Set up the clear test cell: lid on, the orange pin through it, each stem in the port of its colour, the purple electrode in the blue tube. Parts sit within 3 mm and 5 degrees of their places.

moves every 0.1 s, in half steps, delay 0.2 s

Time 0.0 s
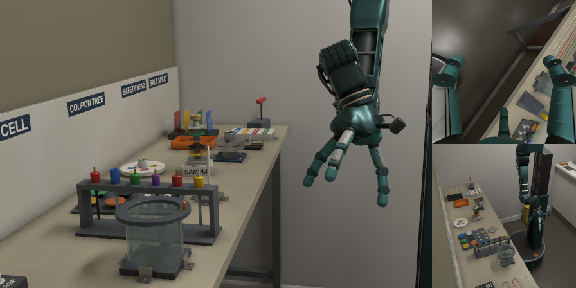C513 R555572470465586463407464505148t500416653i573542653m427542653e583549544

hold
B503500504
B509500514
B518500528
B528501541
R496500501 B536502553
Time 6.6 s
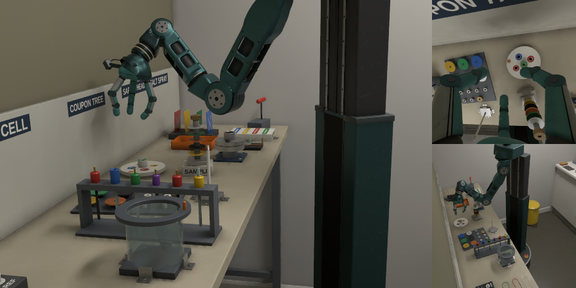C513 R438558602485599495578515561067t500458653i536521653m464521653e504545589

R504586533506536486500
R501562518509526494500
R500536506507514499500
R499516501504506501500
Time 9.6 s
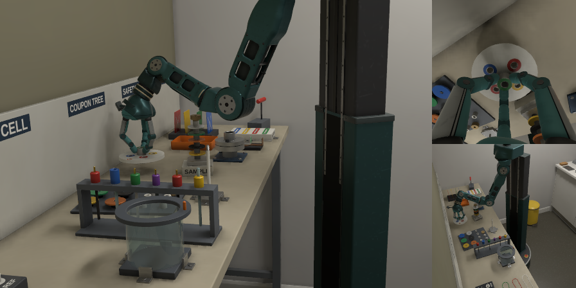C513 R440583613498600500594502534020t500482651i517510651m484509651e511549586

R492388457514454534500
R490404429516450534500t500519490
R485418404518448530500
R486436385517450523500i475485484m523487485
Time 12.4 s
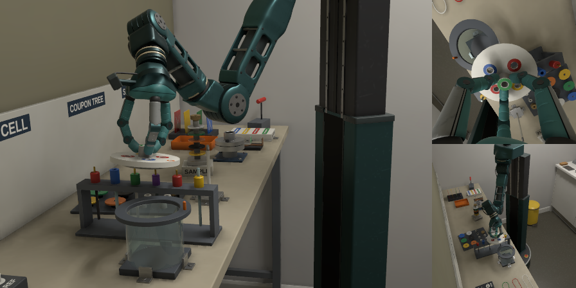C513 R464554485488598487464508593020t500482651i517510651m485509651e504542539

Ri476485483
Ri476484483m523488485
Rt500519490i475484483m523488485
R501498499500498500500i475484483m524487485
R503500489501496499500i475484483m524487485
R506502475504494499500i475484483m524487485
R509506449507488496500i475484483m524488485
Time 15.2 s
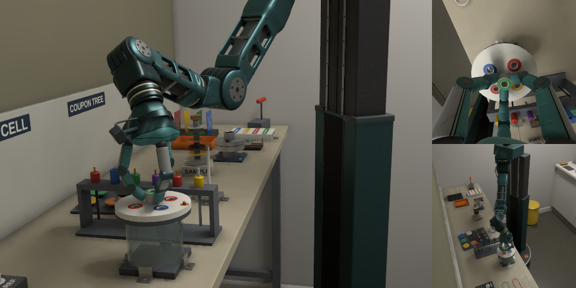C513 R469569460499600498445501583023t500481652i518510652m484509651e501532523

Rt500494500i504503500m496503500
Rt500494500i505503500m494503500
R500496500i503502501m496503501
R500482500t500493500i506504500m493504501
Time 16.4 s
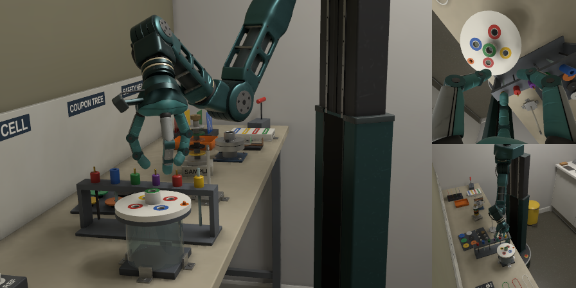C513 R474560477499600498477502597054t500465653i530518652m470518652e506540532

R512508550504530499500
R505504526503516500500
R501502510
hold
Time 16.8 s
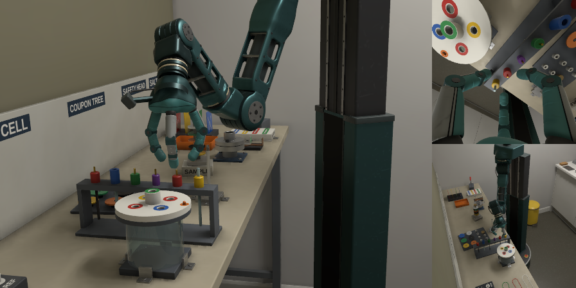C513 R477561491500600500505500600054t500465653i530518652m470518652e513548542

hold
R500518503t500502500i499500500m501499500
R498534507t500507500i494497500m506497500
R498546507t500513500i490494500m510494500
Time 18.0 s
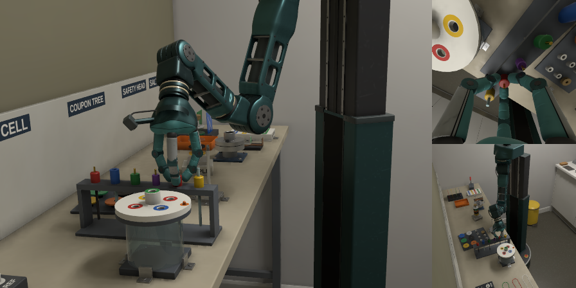C513 R477572493500600500507500600016t500484654i515509653m486508653e519551548

R500484500t500512493i485491491m516491490
R501466501497498503500
R507440507490496510500t500514493i483490490m517490489
R514420517481494515500t500516492i481489488m519489487
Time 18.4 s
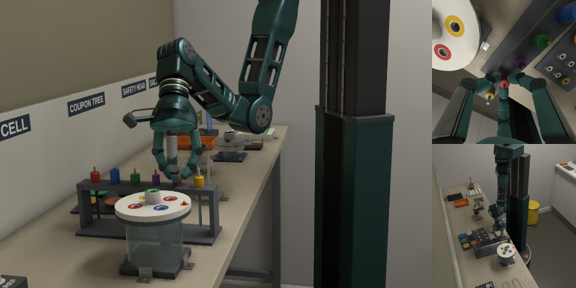C513 R477570493500600500507500600014t500485652i514508652m487507652e518551547

R522412526477494519500i480488487m520488486
R526416530478496518500m520488487
R517432514483498511500
R502448484486500503500
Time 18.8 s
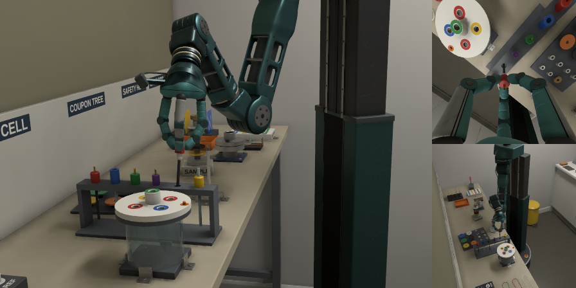C513 R480553496488598486502514599013t500485652i514508652m487507652e518551548

R485468442496500493500
R475486408509500486500
R469498388520500483500
R472504388527502485500
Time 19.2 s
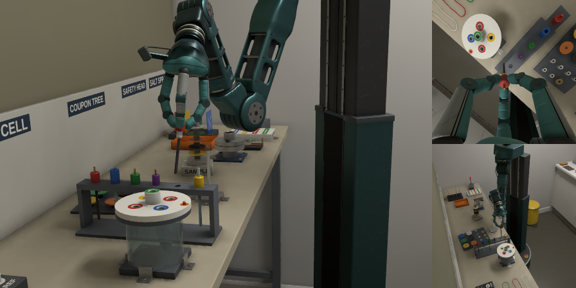C513 R480544490488597479502521598013t500485652i514508652m487507652e514549544

R477504408524502488500
R485504433517500492500
R491502462510500496500
R495502483504500499500
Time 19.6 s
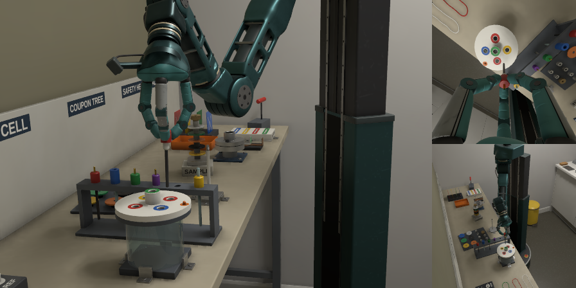C513 R475544471498600495504505600013t500485652i514508652m487507652e505536526

R499500496
hold
hold
hold
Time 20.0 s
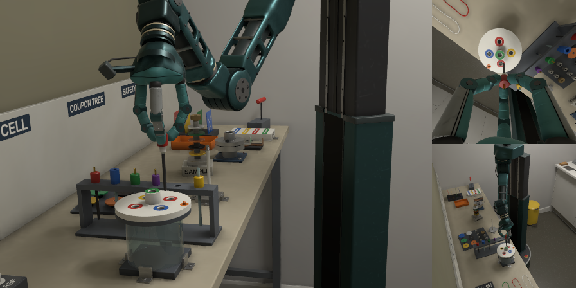C513 R474544466500600500504500600013t500485652i514508652m487507652e504532521

hold
R507506493
R516512488
R514518489501500501500
R507524496
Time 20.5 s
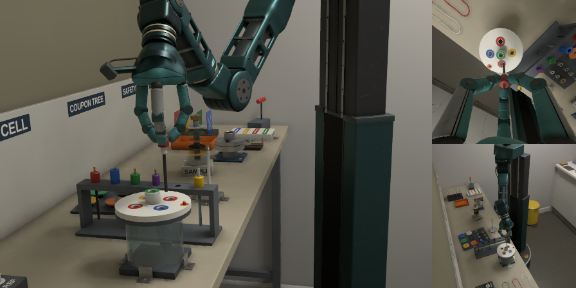C513 R475545465500600500504500600013t500485652i514508652m487507652e504532521

R501538499
R499550501
R499564501
R499568501
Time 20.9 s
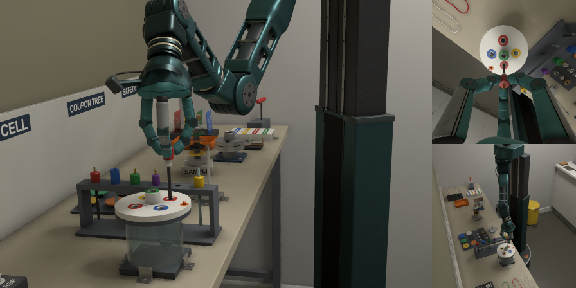C513 R477552464499600501504499600013t500485652i514508652m487507652e507535522

R500560500
R500546500500500500500
R500534500
R499526501
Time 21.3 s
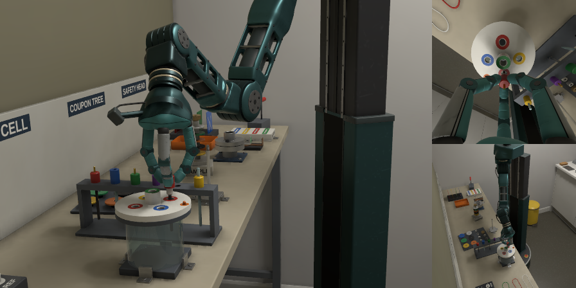C513 R476565464500600501504499600013t500485652i514508652m487507652e510540527

R499522501
R499522501t500517491m521488486
hold
Ri479488487
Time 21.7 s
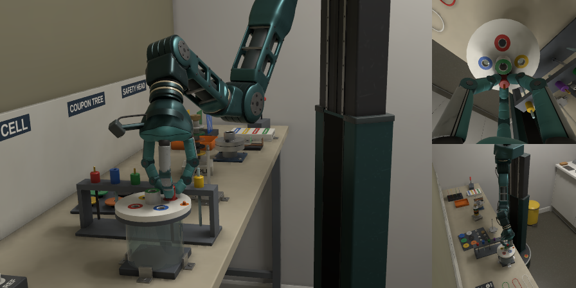C513 R476569464499600500504500600013t500485652i513508652m487507652e512541529

Ri479487486
hold
Ri480488487m520488487
R500508503t500508497i490494495m510494495
R500504503t500499500i500500501m501500500
R500502503i501500500m499500500
Rt500499500i501501500m499501500
Rt500499499i501501499m499501499
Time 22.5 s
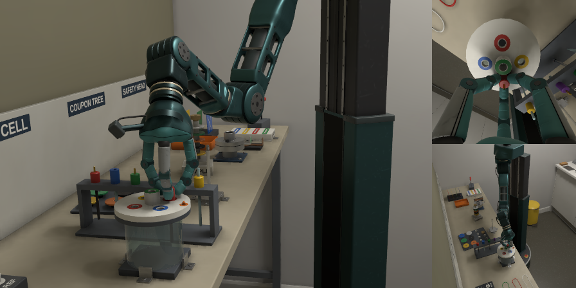C513 R476569464499600500504500600015t500484652i514508652m487508652e512541529

Rt500497499i503501499m498501499
Rt500495500i504502500m495503500
Rt500495501
Rt500498501m497502501
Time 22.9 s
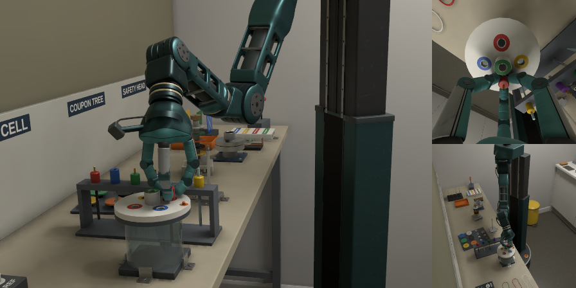C513 R476570464500600501504499600019t500481652i516509652m485509651e512541529

R500490500t500494500i506503500m494503500
R500478500t500489500i510506501m490506501
R501462501t500488500i511506501m490506501
R506448509m493504500
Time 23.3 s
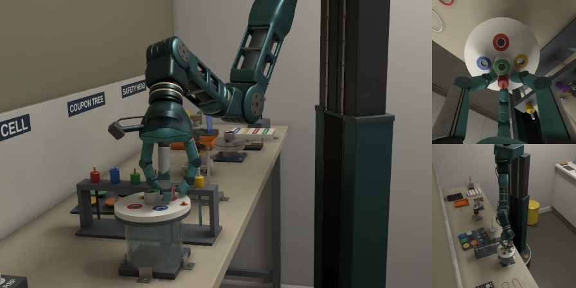C513 R476569464500600501504499600030t500476653i520511652m480512652e512541529

R515452530497500503500t500497500i504502500
R529472561496498504500
R540494584496498507500
R545506595494498508500
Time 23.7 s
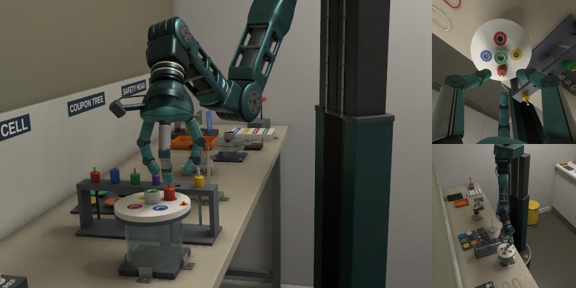C513 R477561465499600500504500600052t500465653i530517653m471517653e511540528

R540514587494498508500
R531514567497500506500
R519510540500500503500
R508506517
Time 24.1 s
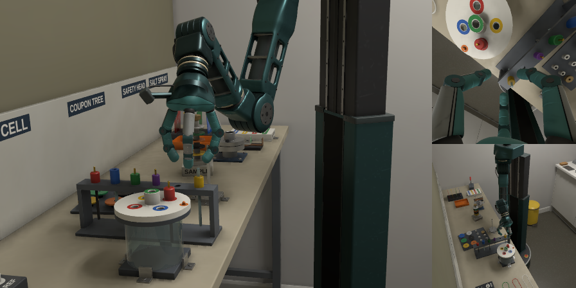C513 R486560484493600495502505600054t500465653i531518653m470518652e520550542

R503504506
R500502503500500500500
hold
R500500500
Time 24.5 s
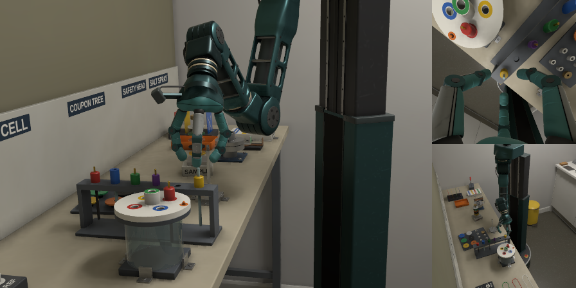C513 R488561490491599495502506600054t500465653i531518653m470518652e523552547

Rt500501500i499500500
R499510499t500507500i494497500m505497500
R499526499t500512500i490494500m510494500
R500540500t500512500i489494500m510494500
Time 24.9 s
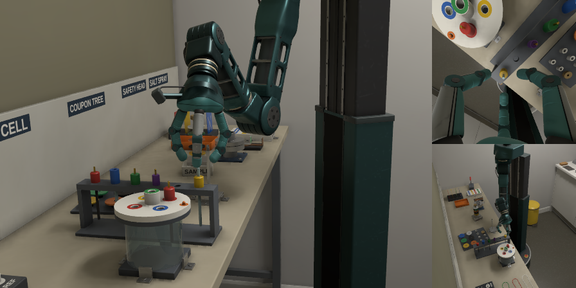C513 R488562490491599494502506600054t500465653i531518653m470518652e523552547

R500546500t500513500i489494500m510494500
R500538500t500511500i489494500m510494500
R500522500t500506500i495497500m506496500
R500508500t500504500i495497500m505497500
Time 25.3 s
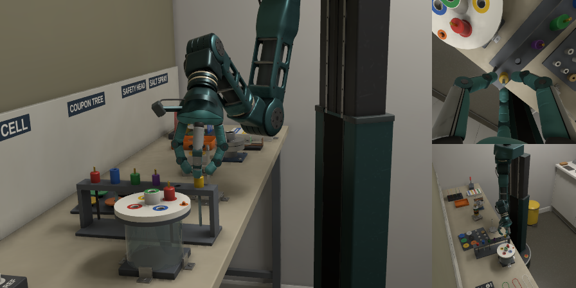C513 R488569490491599495502506600027t500479653i519511653m480512653e526553551

Rt500505497i494496496m505497497
R500502500t500512494i485491491m514492492
Rt500516491i481489487m518489488
Rt500514493i483490490m517490490
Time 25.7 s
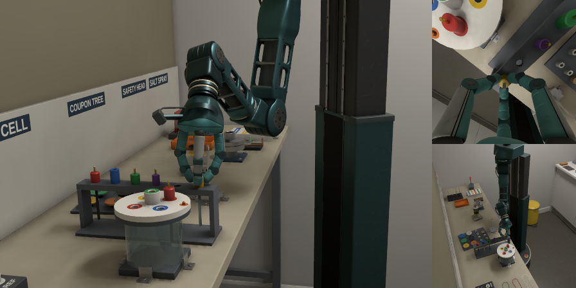C513 R488572490491599494502506600016t500484653i514508654m485509653e528554552

R500490500i483490490
R500474500t500515492i482489489m518490489
R503450503496500501500
R504426507491500506500
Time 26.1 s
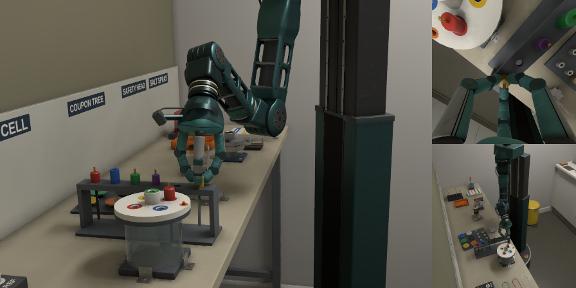C513 R488571490491599494502506600014t500486652i513508652m486508652e527554552

R507410513489500508500
R511408517487500510500
R501420507486502505500
R485440490486506500500
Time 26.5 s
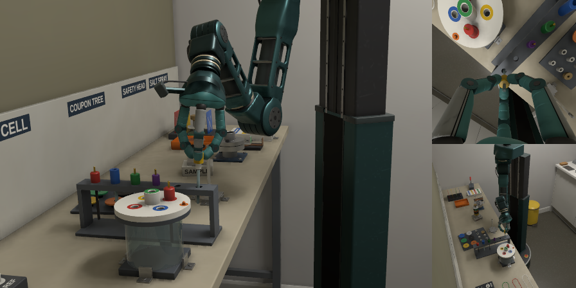C513 R489557491488599489502511599014t500486652i513508652m486508652e524552548

R457462461493512493500
R430482437503518486500
R415496424513522485500
R411504422517524486500
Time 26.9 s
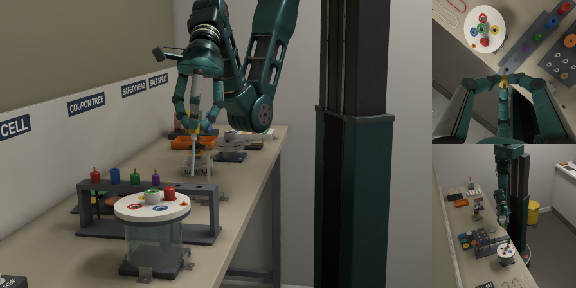C513 R486544489486597481506520598014t500486652i513508652m486508652e517549542

R425508431519520490500
R441506448516516493500
R462504467510510496500
R480502483504506499500
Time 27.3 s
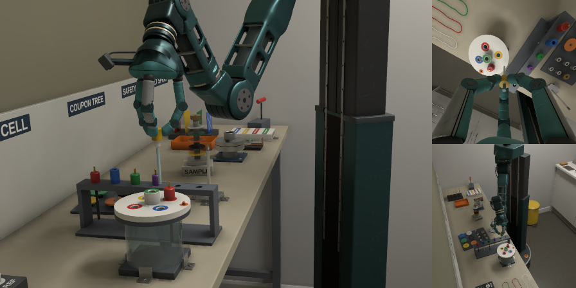C513 R469544474495600494523507597013t500486652i513508652m486508652e505537528

R493502493
hold
hold
hold
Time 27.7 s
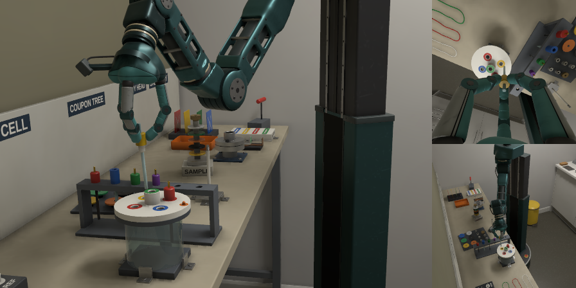C513 R463544469497600499528502596013t500486652i513508652m486508652e502532523

hold
R503506492497500506500
R506512483496500510500
R509518486
R504522493500500503500
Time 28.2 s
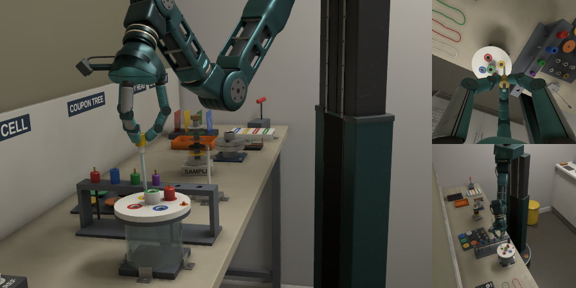C513 R463545469496600499528502596013t500486652i513508652m486508652e502533523

R500536500
R499552501500502500500
R499564501500504500500
R501570501500506500500
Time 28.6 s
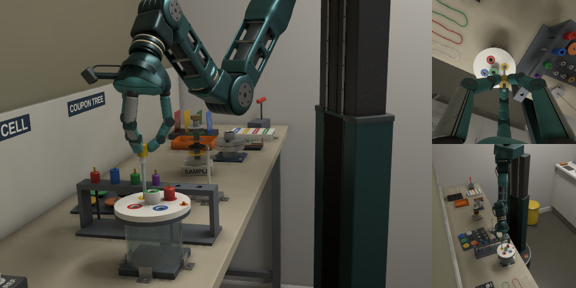C513 R464550466492600497528505596013t500486652i513508652m486508652e506536525

R501560501499506501500
R500546500499506501500
R500532500
R500526500i482488489m518489489
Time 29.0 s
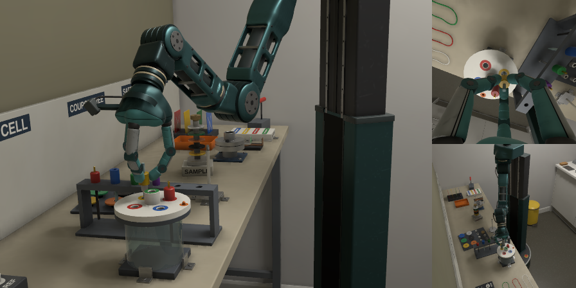C513 R464564467492600498531505595013t500486652i513508652m486508652e510541529

R500524503
R499524501t500515492i481488488m518488488
R500518500
Ri481488488m519488488
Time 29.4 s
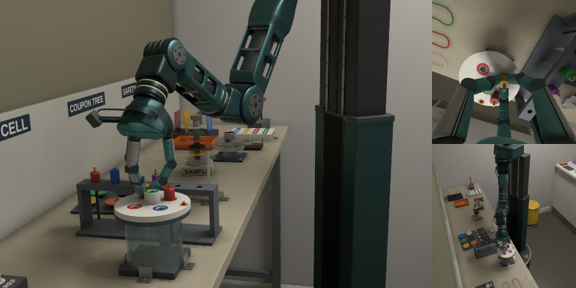C513 R464569467491600497533506594013t500486652i513508652m486508652e511542531

Rt500516492i480487488m519488488
Rt500517491i480487487m520487487
Rt500513494i484490491m515490491
R500508503t500504498i494496497m505497497
R500502503t500499500i501500500m499500500
Rt500499500
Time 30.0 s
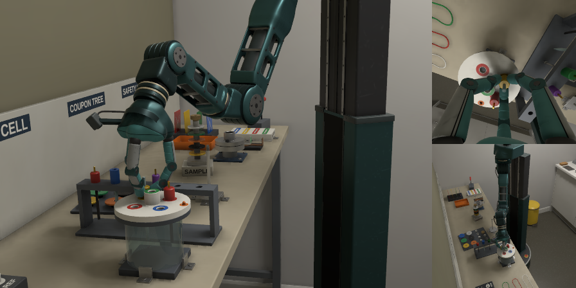C513 R464569466491600496533506594013t500486652i513508652m486508651e512542531

R500502500t500499500i501501500m499501500
Rt500498500i502501500m498501500
Rt500495500i505503500m496502500
Rt500494500m495503500
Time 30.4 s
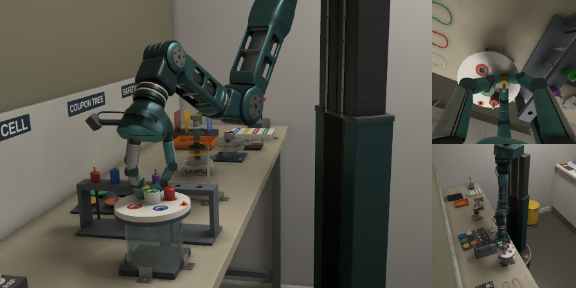C513 R464569466491600497533506594017t500484652i515508652m485509652e511543531

R500496500t500497500i502501500m498501501
R500486500t500493500i505503500m494503501
R499470501t500489500i510506500m490506500
R497454503t500488500i511506500m490506500
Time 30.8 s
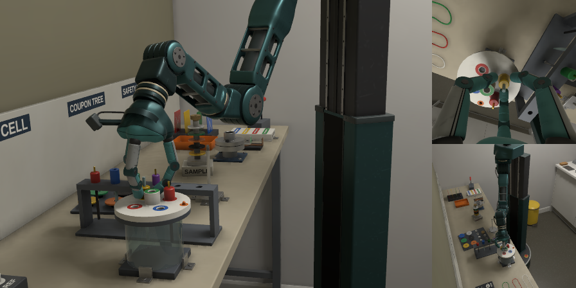C513 R464569467492600497533505594027t500478652i519511652m481511652e511542531

R491446508501498499500
R475454529501496499500
R455468552501494496500
R438486571503494494500
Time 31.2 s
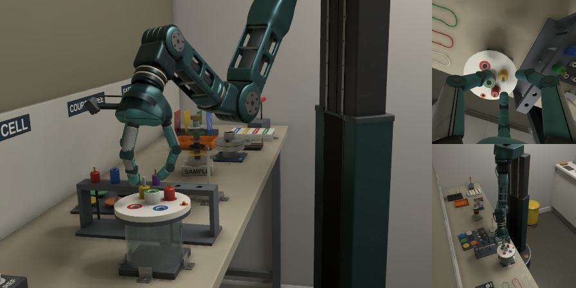C513 R464561467492600497532505594051t500466653i529517652m471517652e509540529

R428500581503492494500
R427510585501492496500
R428516584501492496500
R431516581503492494500
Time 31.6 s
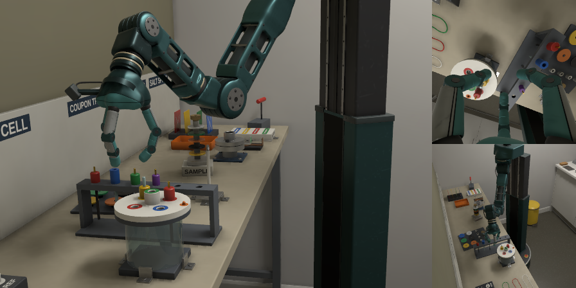C513 R452557481495600499528503596054t500465652i530518652m470518652e501538534

R435516574503492494500
R448512559501494496500
R465510539500496497500
R481506521501496499500
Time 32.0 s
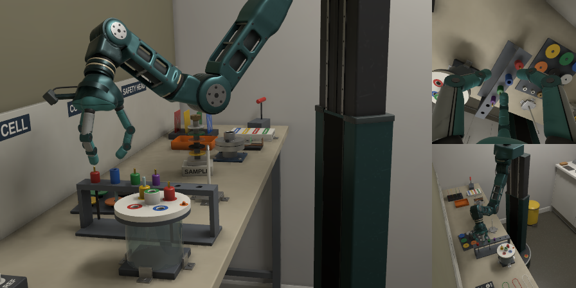C513 R437560498499600500522501598054t500465652i530518652m470518652e492536542

R493502510
hold
R500500500
hold
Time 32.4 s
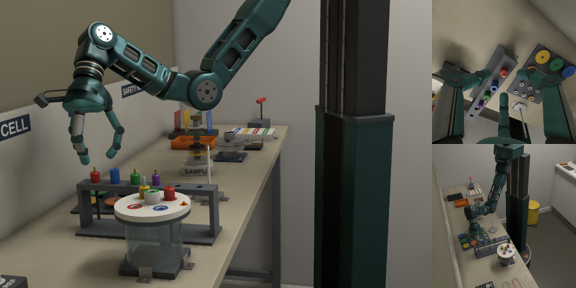C513 R432562504500600500519500598054t500465652i530518652m470518652e489535545

hold
R500516500t500503500i497498500m503498500
R501534499t500509500i492496500m508495500
R501544499t500512500i490494500m510494500
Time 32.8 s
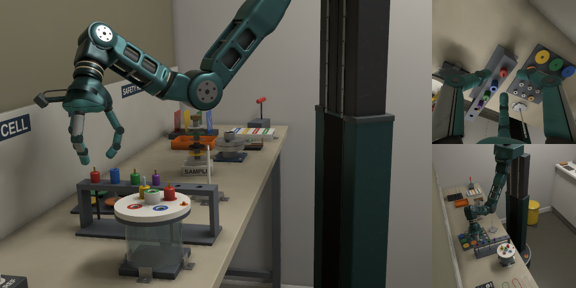C513 R432562504500600500519500598053t500465652i530518652m470518652e489535545

R501542499t500512500i490494500m511494500
R501532499t500512500i490494500m511494500
R500518500i492496500
Rt500507497i491495496m509495496
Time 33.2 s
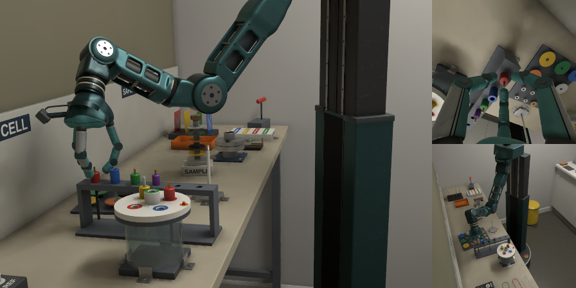C513 R433571503501600500520500598028t500479653i520511653m481511653e491537546

Rt500514493i482489489m518489489
Rt500521488i474485482m526485481
Rt500521488i474485482m526485481
R500498500i473485481m527485481
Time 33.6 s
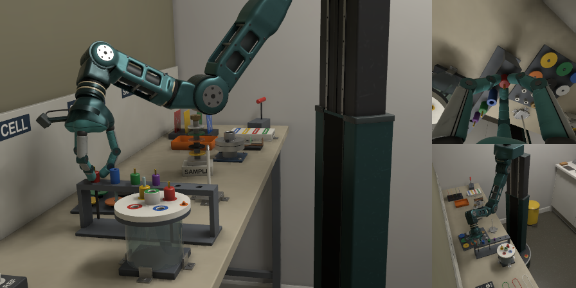C513 R433572503500600500519500598015t500485652i514508652m486508652e492538546

R500486500
R500468500
R500442500
R500420500
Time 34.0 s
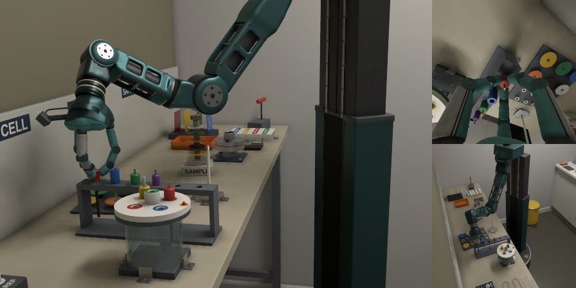C513 R433570503500600500520500598013t500486651i514508651m487508651e492538546

R500410500
R501408499500500500500
R504414487496496501500
R510424473493492504500
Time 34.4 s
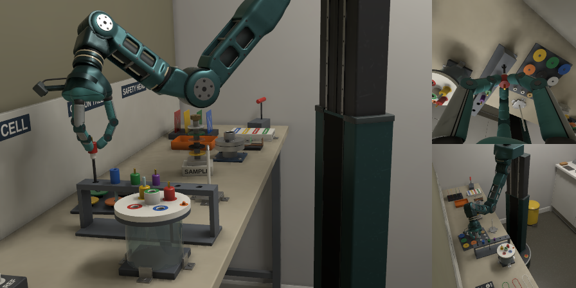C513 R433556503500600500520500598013t500486651i514508651m487508651e487533544

R523444449493482507500
R536464428491470511500
R544482419493464510500
R545492417496462507500
